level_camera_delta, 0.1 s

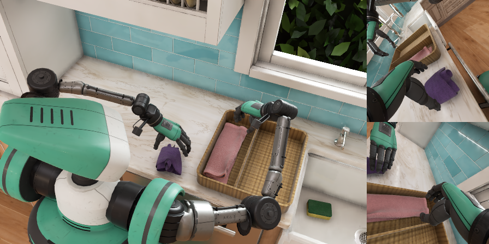R 244 966 924, -10 99 13, -60 -17 78, 44, tips 15 17 124, 21 77 125, 4 76 126, -12 77 121, -27 78 109. L -22 1045 864, 3 100 -1, -97 3 24, 96, tips 15 12 123, 21 -106 124, 4 -106 125, -13 -107 122, -29 -104 102. Base. Camera 2030, 2 72 69, 100 -2 0

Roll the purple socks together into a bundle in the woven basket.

R500500500t500500500i500501500m500500500r500500500l500500500 L499502499500498500500t500501500i499499500m500500500r500500500l500501500 B500500500
